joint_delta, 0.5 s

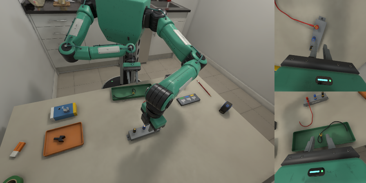R joints 67 -4 -98 114 16 -93 -94, 416 210 72, 67 36 -65, 49 -87 2, 40. L joints 72 44 -65 72 -105 98 160, 702 382 98, -1 -1 -100, 70 71 -1, 21. Torso joints 551. Camera 991 369 608, -68 -14 -72, -30 95 9

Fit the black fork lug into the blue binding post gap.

R496504492483496527494475
